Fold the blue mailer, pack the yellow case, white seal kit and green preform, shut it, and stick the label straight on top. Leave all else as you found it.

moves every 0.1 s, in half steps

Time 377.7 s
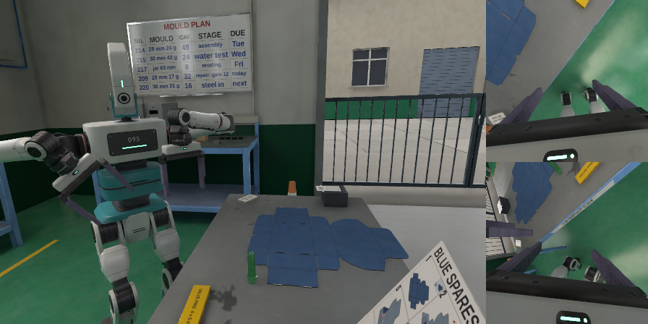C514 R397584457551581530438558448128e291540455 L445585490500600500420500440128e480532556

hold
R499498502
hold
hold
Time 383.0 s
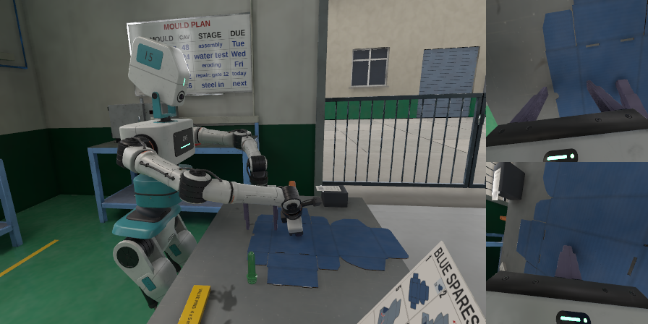C514 R550635497523579557496560420000e464565441 L515633505504600500598496483100e499554578

hold
hold
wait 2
L504502498
hold
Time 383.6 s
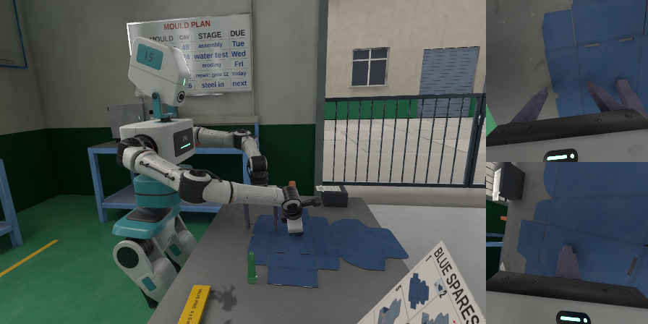C514 R550635497523578558496560420000e464565441 L515633505504600499598496483100e499554578

hold
hold
L507514497
L509526497500498500500
L512522496
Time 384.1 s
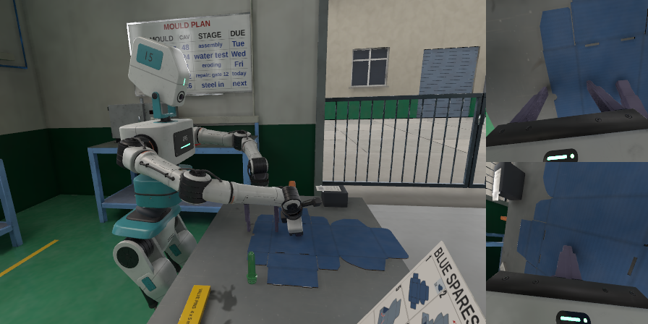C514 R550635497523578558496560420000e464565441 L516635505504600499599496483100e498555578

L514512497
R491536492 L519506496
R488536492 L522504496
R486538493 L521502497500500500500
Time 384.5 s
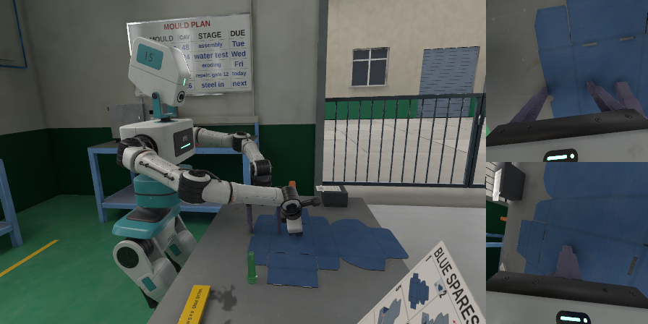C514 R550635497524578557496560420000e464565440 L518637504502600500599498483102e498556576

L524500497
L524498497
L523496498
R484538494496498507500 L523494498
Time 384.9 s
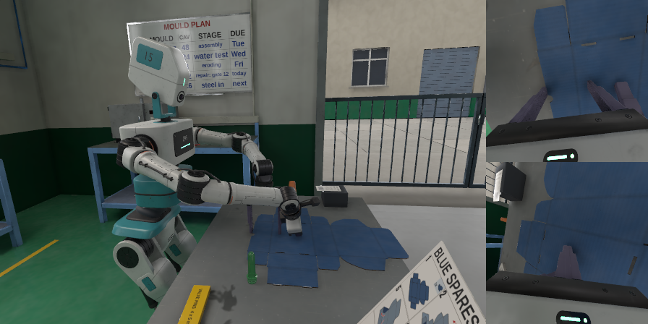C514 R550635497525578557497560420000e463565440 L518636504501600500598499483103e497556575

L523490498
L524488497498498492500
L524486497
L524482497498498489500
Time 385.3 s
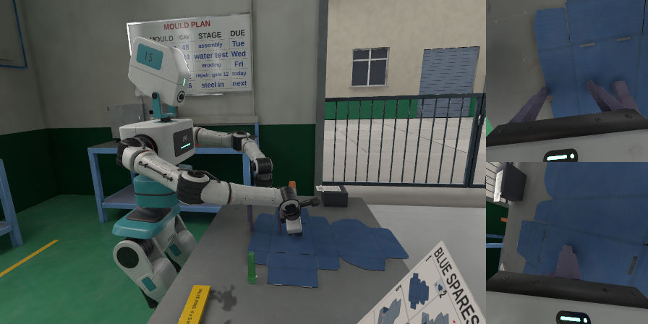C514 R550635497525578558497560420000e463565440 L519634504502600500598498483103e498555575

L524482497
L524488497
L524494497497498493500
hold
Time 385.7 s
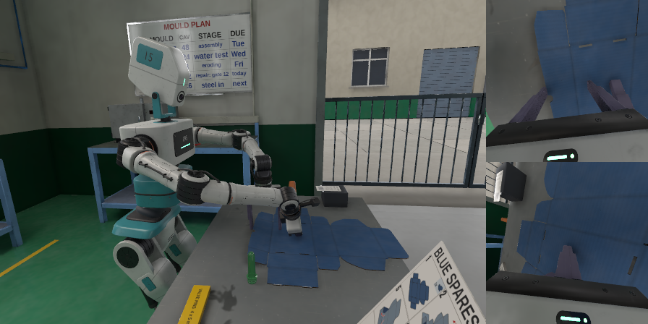C514 R550635497525578558497560420000e463565439 L519632504504600499598496483103e498554576

hold
L526486498499498487500
L528474497496498481500
L529466496493498474500
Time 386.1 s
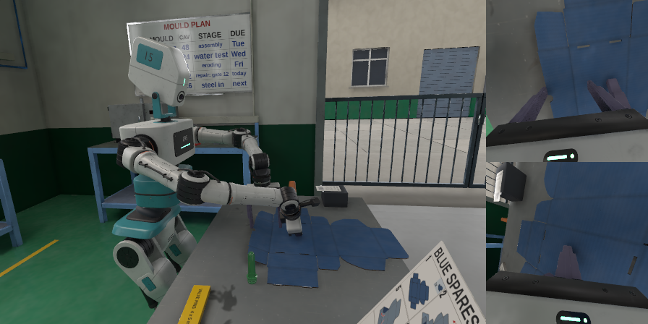C514 R550635497525578558497560420000e463565439 L519629504509600499598491483103e499551577

R486538493 L532462495494498469500
R488538492 L534462496495498465500
R491536492 L537462496493498464500e503454517
R494536491 L548468496490500464500e504464519
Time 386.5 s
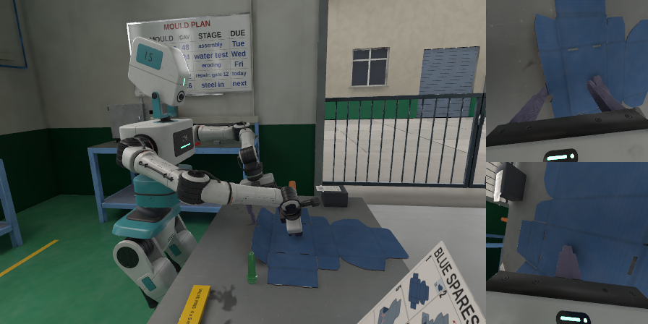C514 R550635497525578558496560420000e463565440 L522621504529596495594471484102e500543581

R496534492 L563476496490500469478e504478519
L569488501490500479500
L573504506492502487460
L575524510490504493460
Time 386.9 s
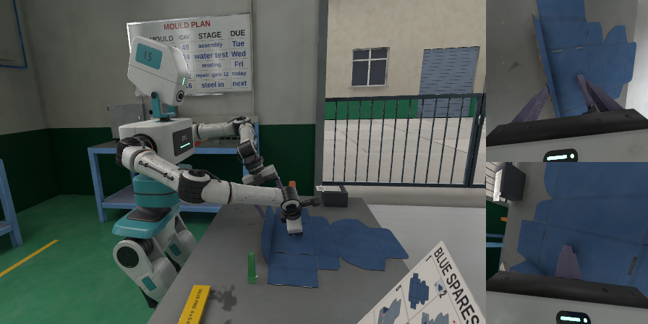C514 R550635497524578558496560420000e464565441 L530613502539591487590460485086e501540585

L573540513491504496460
L558556517492504497476
R497534491 L545558511494504498500
L537556506497502505500
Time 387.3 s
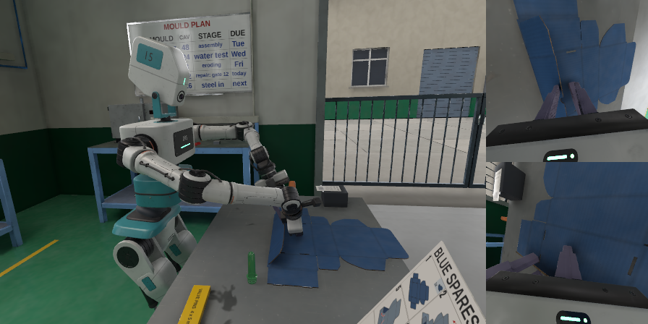C514 R550635497523578558496560420000e464565441 L542622504538590480590458485040e502546590

L531552501501500510500
L527556503503500509500
L524562504504500508500
L521562505
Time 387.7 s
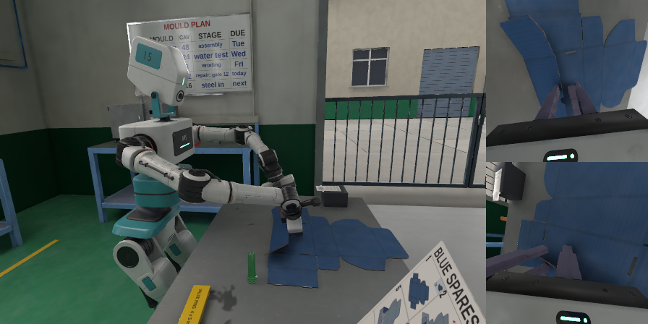C514 R550635497524578558497560420000e464565441 L545625504531593480593466485040e501550587

L521564505
hold
L516548506
L510492507
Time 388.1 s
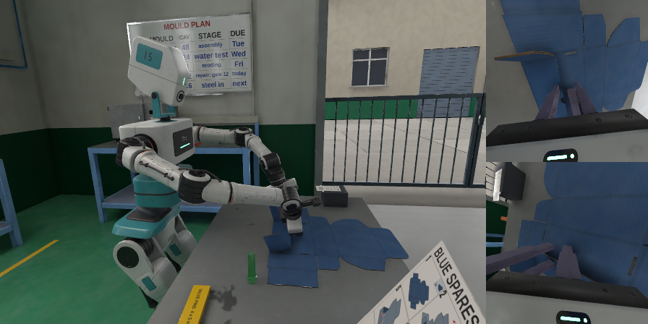C514 R550635497524578558496560420000e464565441 L547629504531593480593466484039e501552586

L513450506
L511412505500500500500
L497402508498500503520
L463432526495502511500
